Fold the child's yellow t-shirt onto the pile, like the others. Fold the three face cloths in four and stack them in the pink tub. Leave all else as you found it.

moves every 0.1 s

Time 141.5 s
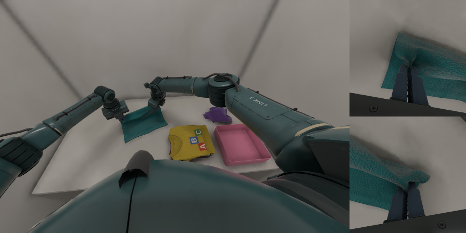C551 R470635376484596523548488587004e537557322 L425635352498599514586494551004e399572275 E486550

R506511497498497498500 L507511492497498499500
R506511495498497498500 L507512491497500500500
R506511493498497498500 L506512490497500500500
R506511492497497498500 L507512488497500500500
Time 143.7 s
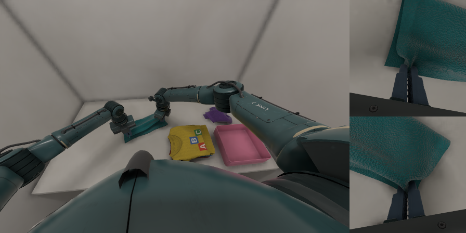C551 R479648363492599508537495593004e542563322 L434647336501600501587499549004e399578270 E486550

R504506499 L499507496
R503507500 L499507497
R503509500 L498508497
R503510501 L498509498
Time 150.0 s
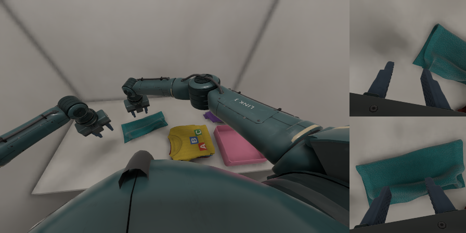C551 R450628359491598519590500544057e520554317 L415623325498598518575490565046e378568251 E486550

R500508500e499505500 L500509500e500506501
R500517500e499514500 L500517500e500514501
R500524501e499521499 L500523500e500520501
R500525501e498523499 L500526500e501522500
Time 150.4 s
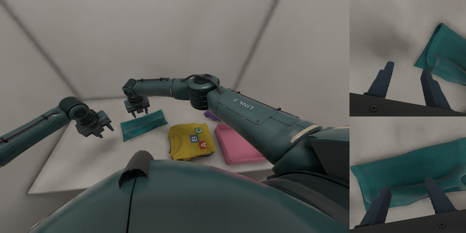C551 R450629359491598519590500544057e520554317 L416625325498598517575490565046e378568251 E486550

R500522500e499521499 L500522500e501521500
R500517500e500518500 L500517500e500518501
R500517500e500518500 L500517500e500518501
R500516500e501517501 L500516500e499518501
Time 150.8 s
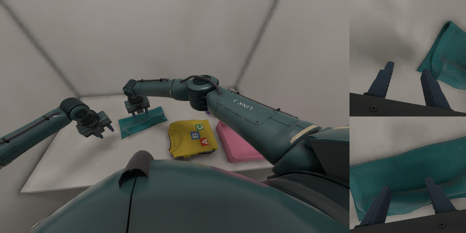C551 R450630359491598519590500544057e520555317 L415626325498598517575490565046e378569251 E486550

Re502511502 L500508500e499513501
hold
hold
hold
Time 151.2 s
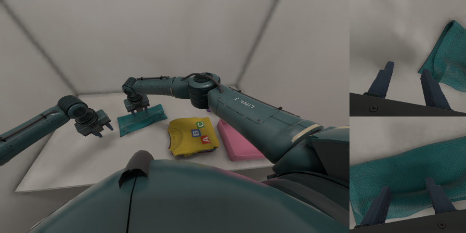C551 R450627359491598519590500544057e520554318 L415623325498598518575490565046e378568251 E486550

hold
R500508500499500500500
R500514501498500499500
R500516501497499499500
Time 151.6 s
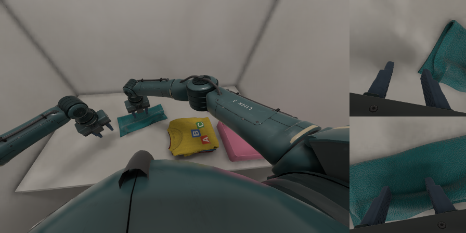C551 R450631359491598518590500544057e519556316 L415623325498598517575490565046e378568251 E486550

R500515500498499499500
R501512500
R500511499
R500509501500500500500
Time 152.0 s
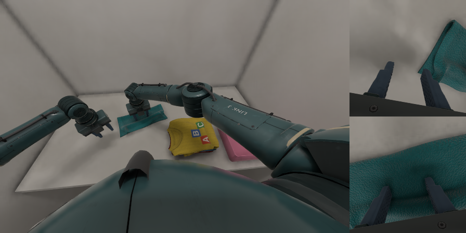C551 R450636359492598516589500545057e516559313 L416624325498598518575490565046e378568251 E486550

R500508500
R500505500500500500497
hold
hold
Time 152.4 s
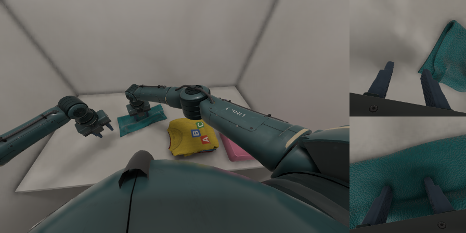C551 R449637359492598516589500545054e514560313 L415623325498598518575490565046e378568251 E486550

hold
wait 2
R501504500499500500497
hold
hold
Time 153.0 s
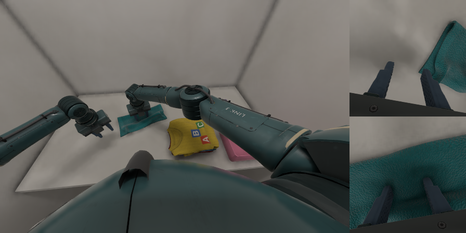C551 R450637359492599515589500545051e514560313 L415624325498598518575490565046e378568251 E486550

R500504499
R500504499500500500496
hold
hold
hold
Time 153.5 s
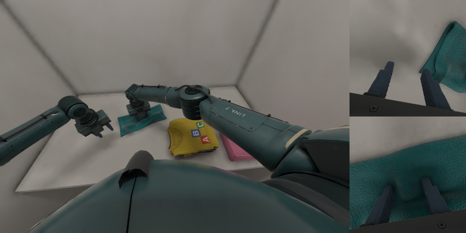C551 R449637359492598515589500545047e514560313 L415623325498598518575490565046e378568251 E486550

R501504499500500500495
hold
R501504500
hold
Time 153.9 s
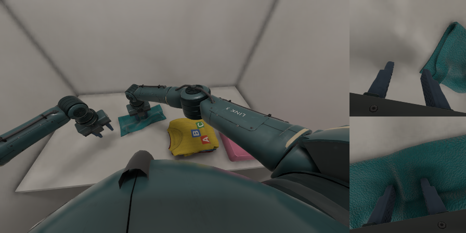C551 R449637359492598516589500545042e515560313 L415623325498598518575490565046e378568251 E486550

R501504500499500500495
hold
hold
hold
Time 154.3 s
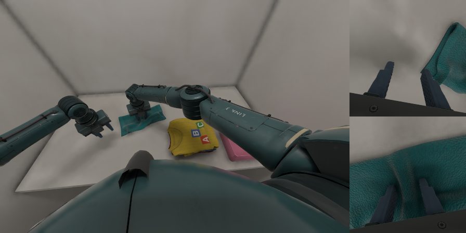C551 R450637359492599515589501545038e514560313 L415623325498598518575490565046e378568251 E486550

R500504499500500499496
hold
R501504499500500500497
R501504499500500500490
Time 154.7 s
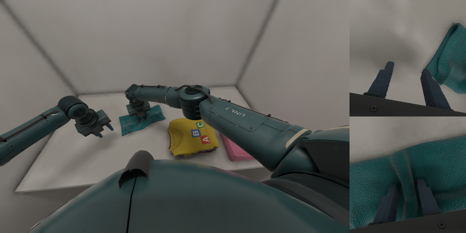C551 R450637359492598516589500546027e514560313 L415623325498598518575490565046e378568251 E486550

R501504500499500500497
R500504499499500500504
hold
hold
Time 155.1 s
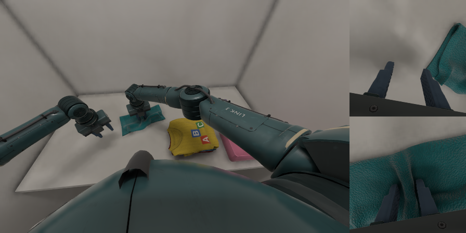C551 R449637359492599515589500546028e514560312 L415623325498598518575490565046e378568251 E486550

R501504499500500500496
hold
hold
hold
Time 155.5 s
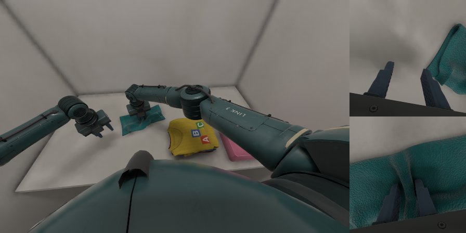C551 R449637359492598516589500546025e515560313 L415623325498598518575490565046e378568251 E486550

R501504500499500500495
hold
hold
hold
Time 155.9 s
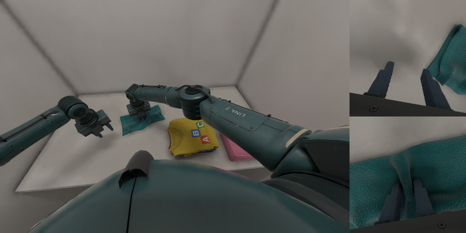C551 R450637359492599515589501546021e514560313 L415623325498598518575490565046e378568251 E486550

R500504499500500499495
hold
R501504499500500500500
hold
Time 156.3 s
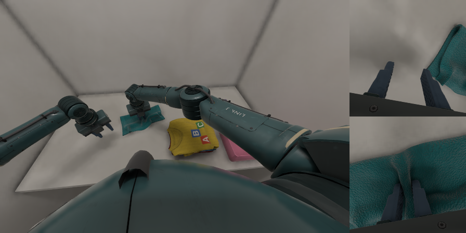C551 R450637359492598515589500546016e514560313 L415623325498598518575490565046e378568251 E486550

R501504500500500500492
R501504500500500500492
R501504500500500500494
R501504500499500500494
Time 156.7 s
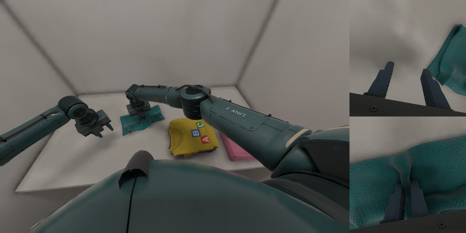C551 R449637359492598516589500546011e515560313 L415623325498598518575490565046e378568251 E486550

R501504500499500499494
R501504499500501499495
R501504500500501500495
R501504500500500500495
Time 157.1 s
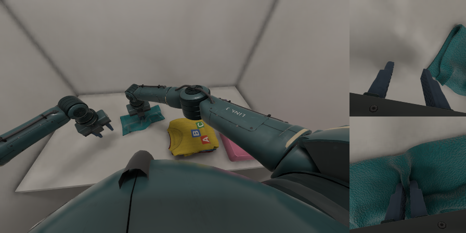C551 R449637359492599515589501545009e514560313 L415623325498598518575490565046e378568251 E486550

hold
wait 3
R501500500
R501497500
R501494500
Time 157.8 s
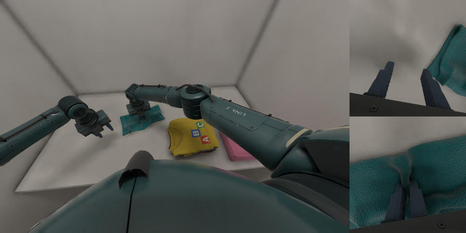C551 R450636359492599515589500546009e515560313 L416624325498598517575490565046e378568251 E486550

R500491500
R500489500
R500488500
R500487500
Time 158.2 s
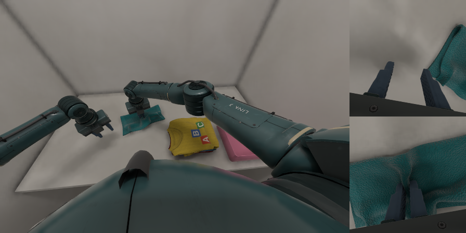C551 R450632359492598515589500546009e517557315 L416623325498598517575490565046e378568251 E486550

R500486499499499500500e502489505
R501486499
R501484499499499500500
R501484497499499499500
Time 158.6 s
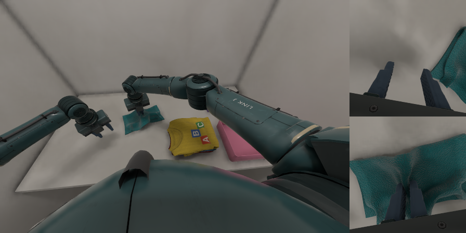C551 R450626358492599514588501547009e519553317 L415624325498598518575490565046e378568251 E486550

R501482497
R501481496500499500500
R502479496499498500500
R502480496
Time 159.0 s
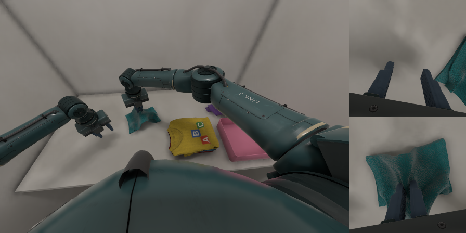C551 R450618357492599513588500548009e522549319 L415624325498598517575490565046e378568251 E486550

R502478496
R502477494500499500500
R503475494499498499500
R503476494e505485503
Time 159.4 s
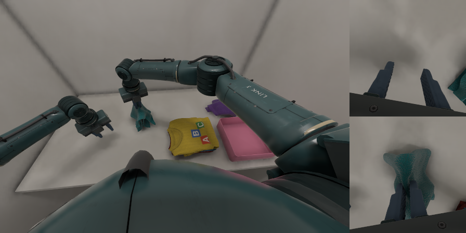C551 R452608355493599513587500550009e525544321 L415624325498598518575490565046e378568251 E486550

R502474494499499500500e507481503
R503473493e507484504
R503474494500499500500e506487503
R501485496e502492501
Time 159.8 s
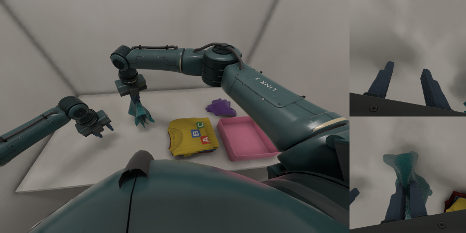C551 R453598352493599512586500551009e528538323 L416624325498598517575490565046e378568251 E486550

R500494499
hold
hold
hold
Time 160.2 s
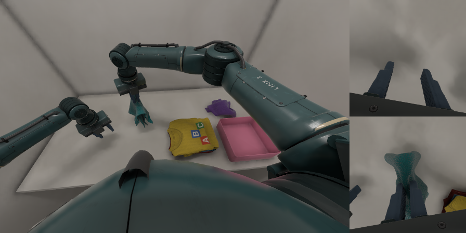C551 R453597352493599512586500551009e528537323 L416625325498598517575490565046e378568251 E486550

hold
hold
hold
hold
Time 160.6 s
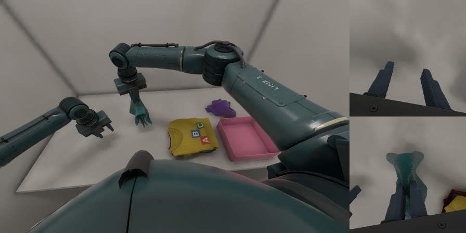C551 R453597352493599512586500551009e528537323 L416625325498598518575490565046e378568251 E486550

hold
hold
hold
hold
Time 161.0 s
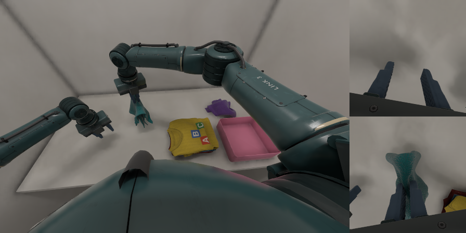C551 R453597352493599512586500551009e528537323 L416625325498598518575490565046e378568251 E486550

hold
hold
hold
hold
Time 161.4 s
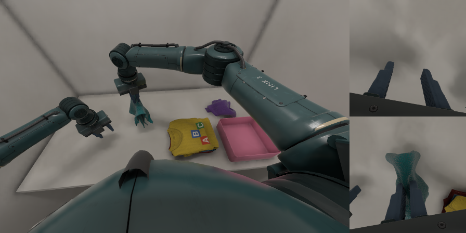C551 R453597352493599512586500551009e528537323 L416625325498598518575490565046e378568251 E486550

hold
hold
hold
hold
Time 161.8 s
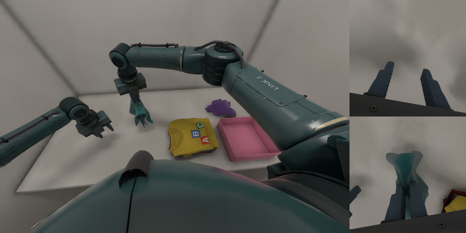C551 R453597352493599512586500551009e528537323 L416625325498598518575490565046e378568251 E486550

hold
hold
R501500506503493500500
R502500512506486499500
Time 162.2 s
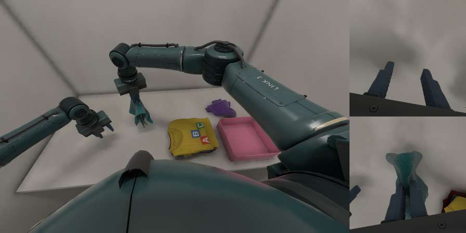C551 R453597353492599513584499554009e529537323 L416625325498598518575490565046e378568251 E486550

R502500514507484499500
R501500512507484500500
R501500511508483500500
R501501509508484500500
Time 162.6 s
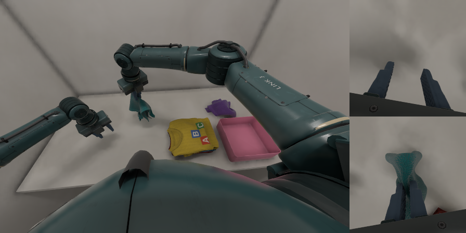C551 R453597358488597521568492573009e531537323 L416625325498598518575490565046e378568251 E486550

R501501507507484500500
R500501505507484500500
R500501504508484500500
R500502503508484500500e510496502
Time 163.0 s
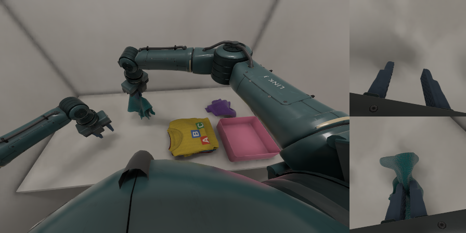C551 R454597361482594528550484585009e535537325 L416625325498598518575490565046e378568251 E486550

R500502503507484499500
R500501503507484499500
R499502501507484500500
R500503500507484500500
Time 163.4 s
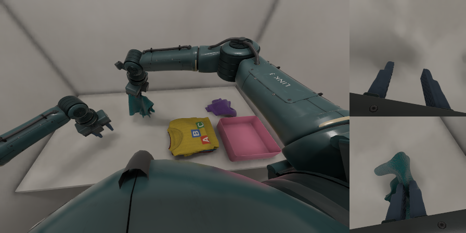C551 R454597362476591533528474592007e539536325 L416624325498598518575490565046e378568251 E486550

R500505499508487497500
R500507497508491494500
R500510492508493493500
R501512489509494493500
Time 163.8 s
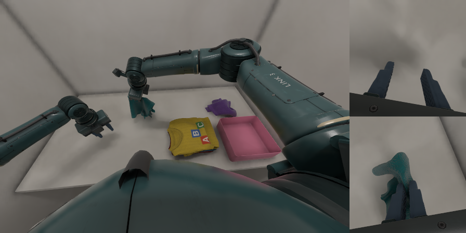C551 R454600360476589539512463592007e539536325 L416624325498598517575490565046e378568251 E486550

R501514487509494493500
R501515485508493493500
R501516484508493494500
R501516485508494494500
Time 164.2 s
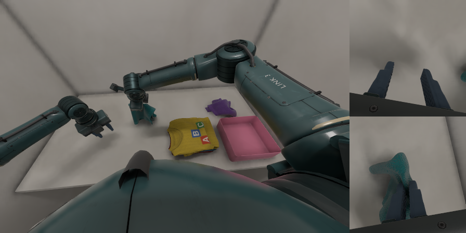C551 R454606354480585548499451587007e537537325 L416624325498598517575490565046e378568251 E486550

R501515484507497495500
R501513484507500496500
R502513484506501497500
R502513482506501498500e489504497
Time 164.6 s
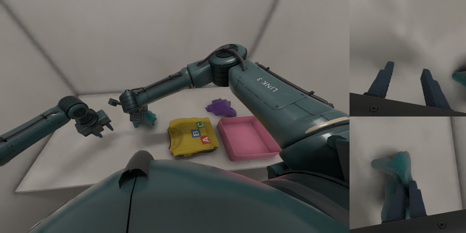C551 R455612347484581556494443582007e533539324 L416624325498598517575490565046e378568251 E486550

R502514482506501498500e487505496
R501513481507501498500e485506495
R502513482507501498500
R502512483506501498500
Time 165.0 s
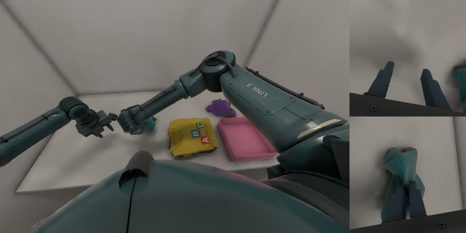C551 R456619339487576563494436576007e527542322 L416625325498598518575490565046e378568251 E486550

R501507490
hold
R500500500501500499500
hold
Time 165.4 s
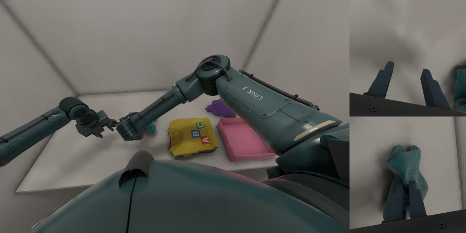C551 R456621337488574566494433574007e525544321 L416625325498598517575490565046e378568251 E486550

R500500500
hold
hold
hold
R501505493502500500500
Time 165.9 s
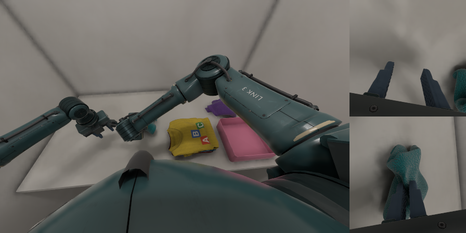C551 R456621337488574566494433574007e525544321 L416625325498598518575490565046e378568251 E486550

R501510486504501499500
R501513481505501499500
R502511482506501499500
R502511483506501498500
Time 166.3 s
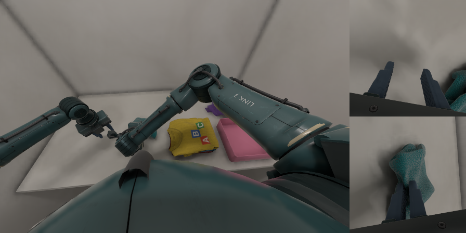C551 R457626329490569571494428569007e521548319 L416625325498598517575490565046e378568251 E486550

R502511484505501498500e490516492
R501510486505501499500e496521493
R502509488505500499500e499522494
R502508489e501520495
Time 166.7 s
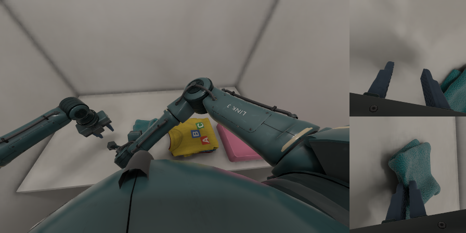C551 R457630323492565576493424564007e518557316 L415625325498598517575490565046e378568251 E486550

R501508489e500516495
R501507491e499510496
R501506493
R500503496
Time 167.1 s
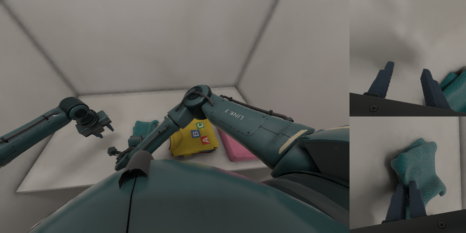C551 R458633319492565576493424564007e518562314 L416625325498598518575490565046e378568251 E486550

hold
R500500500
hold
R500500500500500500505
hold
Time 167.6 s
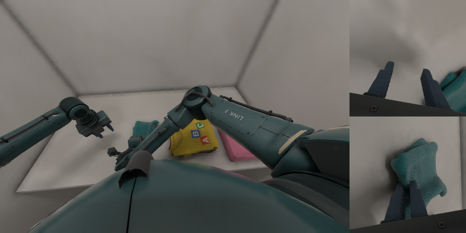C551 R458633319492565576493424564009e518562314 L416625325498598518575490565046e378568251 E486550

R500500500500500500505
hold
R500500499500500500508
hold
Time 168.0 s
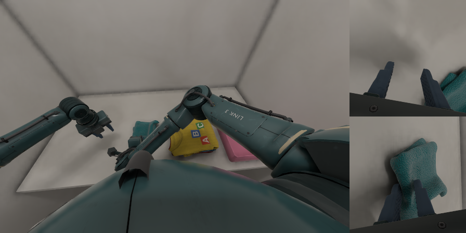C551 R458633319492565576493424564026e518562314 L416625325498598518575490565046e378568251 E486550

R500499498
R501497495
R501495490
R501494486
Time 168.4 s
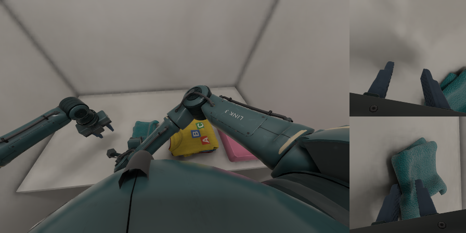C551 R458632317491565576493424565026e518562314 L416625325498598517575490565046e378568251 E486550

R501492484
R501490486
R501490489
R502490494495500500500
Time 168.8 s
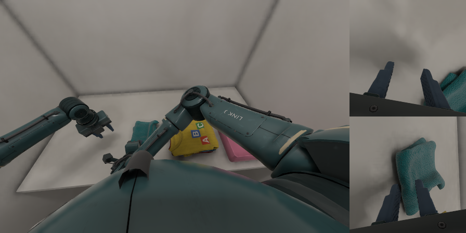C551 R459628311491565576493424564026e516561313 L416625325498598518575490565046e378568251 E486550

R502491496490500501503
R503490499487499501500
R505489499487499501500
R507488500487499501500
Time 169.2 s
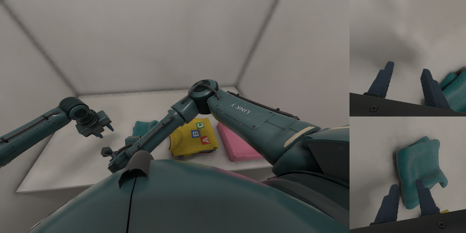C551 R460624310490576564493436576029e523558318 L416625325498598518575490565046e378568251 E486550

R508488500487499501503e522488512
R510486501487499502500
R511485501487499502500
R513484502487498501500
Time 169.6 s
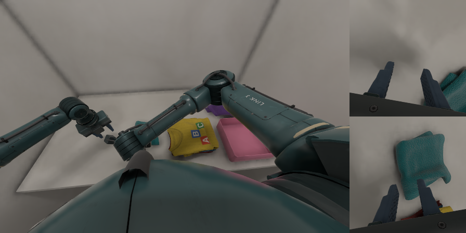C551 R464618310487587548493451587032e534554323 L416625325498598518575490565046e378568251 E486550

R513483502487498501503
R515482504487499501500
R516480505487499501500
R516479507487499501500
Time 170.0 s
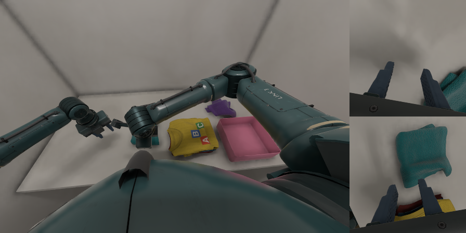C551 R470611311486594532492466594035e547550326 L416625325498598518575490565046e378568251 E486550

R516480507488499501500
R510488505493500501500
hold
R500500500
